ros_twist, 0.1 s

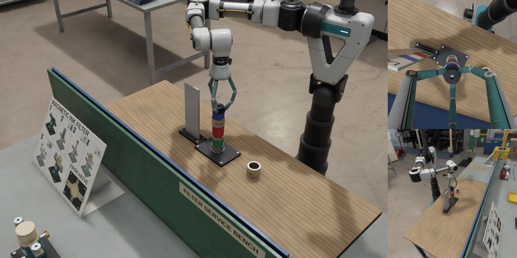R 399 -292 1054, 0 1 -100, 34 94 1, 35, tips 0 -22 198, 22 12 200, -22 14 199. Base. Camera 1524 459 1968, -63 -49 -60, -61 79 -1

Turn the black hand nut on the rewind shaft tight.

twist: {linear: {x: -0.001, y: 0.003, z: -0.001}, angular: {x: 0.00, y: 0.00, z: 0.00}}
gripper: {position: 0.020}
thumb: {thumb_x: 0.000, thumb_y: -0.019, thumb_z: 0.010}
index: {index_x: 0.019, index_y: 0.013, index_z: 0.020}
middle: {middle_x: -0.021, middle_y: 0.011, middle_z: 0.020}
cmd_vel: {linear: {x: 0.000, y: 0.000}, angular: {z: 0.00}}
